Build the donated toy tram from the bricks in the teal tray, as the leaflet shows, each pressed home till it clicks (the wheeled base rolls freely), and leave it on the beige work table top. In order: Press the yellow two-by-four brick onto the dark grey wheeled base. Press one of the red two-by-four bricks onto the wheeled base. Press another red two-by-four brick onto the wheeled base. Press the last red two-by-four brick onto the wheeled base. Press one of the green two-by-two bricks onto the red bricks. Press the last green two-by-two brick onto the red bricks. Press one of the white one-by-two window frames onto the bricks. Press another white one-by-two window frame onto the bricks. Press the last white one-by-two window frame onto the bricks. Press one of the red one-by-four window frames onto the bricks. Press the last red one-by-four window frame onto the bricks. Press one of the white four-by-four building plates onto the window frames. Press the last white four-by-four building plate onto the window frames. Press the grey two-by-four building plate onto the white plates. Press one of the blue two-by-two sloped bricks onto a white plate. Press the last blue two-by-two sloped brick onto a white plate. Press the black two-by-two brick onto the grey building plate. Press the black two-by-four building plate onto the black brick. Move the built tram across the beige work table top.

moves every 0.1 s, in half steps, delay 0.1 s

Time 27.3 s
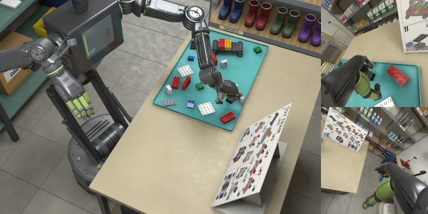C552 R423768465499600500575501434096t515488623i521606624m504606625r487607622l472604602e331744486 L566864539500600499405500470033t515486609i515420610m506457574r490460566l478461559e528796609

L495512435502464499500
L496516463501478497500
L499512487499490498500
hold
hold
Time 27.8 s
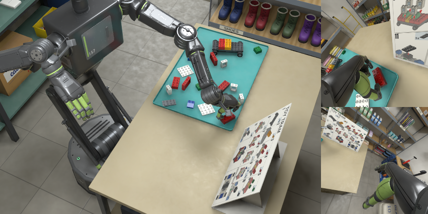C552 R422768465500600501575501434096t515488623i521606624m504606625r487607622l472604602e331744486 L565868526500600500415500448033t515486609i515420610m506457574r490460566l478461559e518800584

hold
hold
hold
L500498504
hold
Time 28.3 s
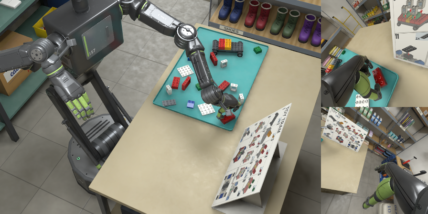C552 R423768465500600501575501434096t515488623i521606624m504606625r487607622l472604602e331744486 L565868526500600500414500448033t515486609i515420610m506457574r490460566l478461559e518800584

hold
hold
hold
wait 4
L499508503500498500500
L499520503
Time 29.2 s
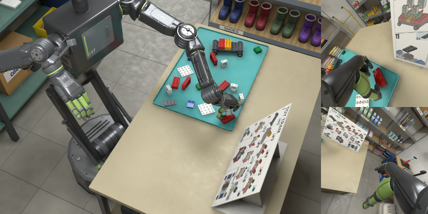C552 R423768465500600501575501434096t515488623i521606624m504606625r487607622l472604602e331744486 L565868526500600500414500448033t515486609i515420610m506457574r490460566l478461559e518800584

L499522503500498500500
L499516503t501496497i501504497
L499508503
L500504504t500499499i499500500
Lt500498500i500502500
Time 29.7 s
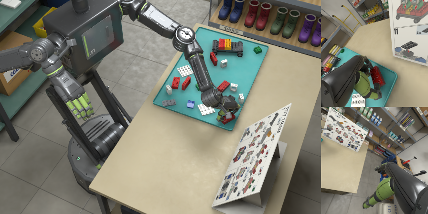C552 R423768465500600501575501434096t515488623i521606624m504606625r487607622l472604602e331744486 L565872526500600500415500447030t516484608i516422608m506457574r490460566l478461559e516802582

Lt500494500i501507499m500500497r500500497l501499498
L499498503
Lt500492499i501507498m500500497r500500497l501499497
L499494503i501508498m500500497r500500497
L500488504t500491498i501509498m500500497l500500498
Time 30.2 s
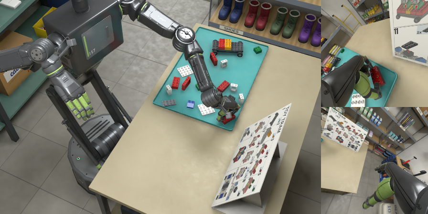C552 R423768465500600500575501434096t515488623i521606624m504606625r487607622l472604602e331744486 L565872526500600500415500447029t516484608i516422608m506457571r490460563l479460556e516802582

L501464508m500500497r500500497l500500498
L503442518500496500500
L509438548500488500500t501490498m500500497r500499497l500499498
L513452579500482500500
L518470601498478501500m500500497r500499498l500499498e535482585
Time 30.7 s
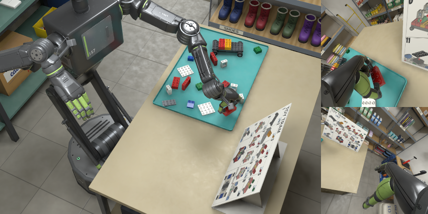C552 R422768465500600501575501434096t515488623i521606624m504606625r487607622l472604602e331744486 L567861533500600500418500442029t516484608i516422609m506457566r490459559l478459553e521798589

L518488607498478501500e529488581
L518496612501476502500m500499498r500499498l500499498e521490582
L517496610501476502500
L519494609501476502500
L518496607500476500500
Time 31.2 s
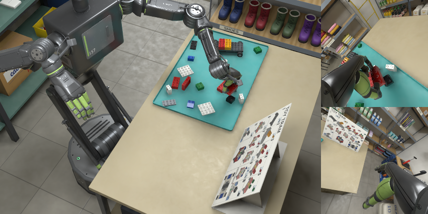C552 R423768466500600500575501434096t515488623i521606624m504606625r487607622l472604602e331744486 L572859561500600499432500426030t516483608i516422609m506456563r490458556l478458551e528794612

L519496609500474500500
L518494607500476500500
L519494609501476502500
L516496608501476502500e494486563
L518496607502476499500
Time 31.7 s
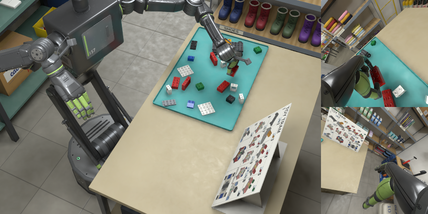C552 R423767466500600500575501434096t515488623i521606624m504606625r487607622l472604602e331744485 L577858590500600499451499413030t516483608i516422609m506456563r490458556l478458551e528794632

L518494607502476499500
L516494608500476500500
L518494607500476500500
L518494607500476500500
L517496603500476500500
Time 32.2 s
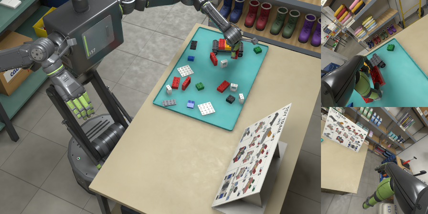C552 R423767466500600500575501434096t515488623i521606624m504606625r487607622l472604602e331744486 L583857619500600500472500404030t516483608i516422609m506456563r490458556l478458551e525791648

L515498593500478500500
L512504582502482499500
L507516553502488499500
L502526525
L499520507500498500500
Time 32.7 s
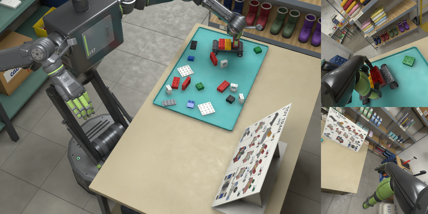C552 R423767466499600500575501434096t515488623i521606624m504606625r487607622l472604602e332744486 L587860639500600500487500401030t516483608i516422609m506456563r490458556l478458551e522790655

L498506501
hold
hold
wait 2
L497496499
hold
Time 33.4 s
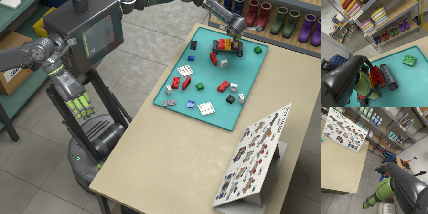C552 R423767466499600500575501434096t515488623i521606624m504606625r487607622l472604602e332744486 L587862639500600500488500401030t516483608i516422609m506456563r490458556l478458551e522791655

hold
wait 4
L491502499501504497500
L485506500501506497500
L487506501e497492508
L492504501500502500500
